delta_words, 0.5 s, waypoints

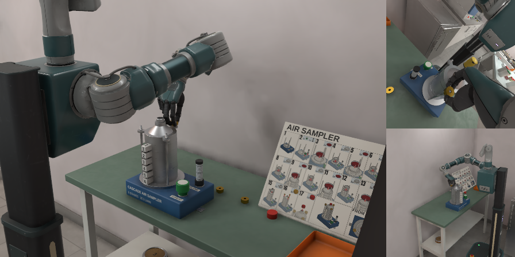R -66 514 1450, 0 100 1, -44 1 -90, 19, tips 15 31 123, 24 64 124, 6 66 124, -10 43 56, -22 42 51. Base. Camera 772, 0 35 94, 100 1 0

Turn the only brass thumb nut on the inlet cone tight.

R left 1 up 1 near 3 cw 60 tipleft 1 close 15t503526490i498490497m500489496r500500500l500500500 B500500500
